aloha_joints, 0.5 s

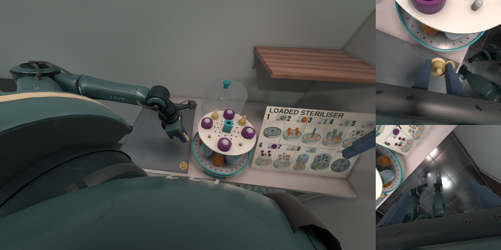R joints 106 52 -87 112 -75 101 -118, 404 -213 357, 0 0 -100, 0 -100 0, 110. L joints 64 82 -82 138 -109 61 7, 332 243 172, 22 -26 -94, -77 -64 -1, 27. Torso joints 491. Base. Head 36 49. Camera 92 46 596, 53 39 -75, 59 -80 0
[1.121, 1.431, -1.435, 2.403, -1.895, 1.061, 0.125, 0.24, 1.846, 0.914, -1.510, 1.956, -1.305, 1.762, -2.068, 1.00, 0.491, 0.000, 0.000, 0.000, 0.636, 0.850]

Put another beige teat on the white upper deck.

[1.394, 1.190, -1.304, 2.396, -1.654, 1.357, 0.324, 0.21, 1.845, 0.914, -1.511, 1.956, -1.307, 1.761, -2.069, 1.00, 0.492, 0.000, 0.000, 0.000, 0.635, 0.849]
